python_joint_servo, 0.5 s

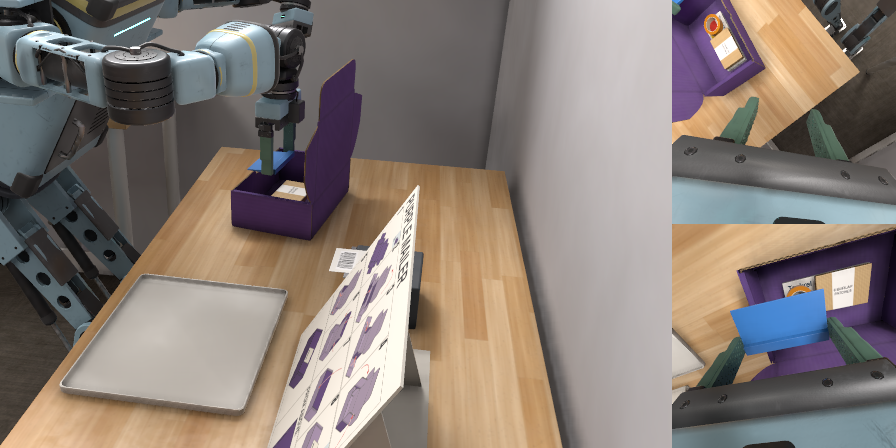R joints 119 34 -89 102 91 -92 76, 502 -138 138, 0 -1 -100, 13 99 0, 99. L joints 113 62 -70 118 -69 85 -84, 428 211 216, -6 -42 -90, -63 72 -30, 60. Torso joints 383. Base. Camera 815 -1403 656, -14 88 -45, 98 18 4
right.servo_j([2.082, 0.588, -1.548, 1.787, 1.580, -1.600, 1.326])
right.gripper.move(0.099)
left.servo_j([1.969, 1.075, -1.223, 2.064, -1.206, 1.481, -1.462])
left.gripper.move(0.060)
torso.move(0.383)
base.move(0.000, 0.000, 0.000)

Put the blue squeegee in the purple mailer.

right.servo_j([2.031, 0.363, -1.577, 1.613, 1.524, -1.551, 1.376])
right.gripper.move(0.095)
left.servo_j([1.968, 1.075, -1.223, 2.063, -1.207, 1.479, -1.462])
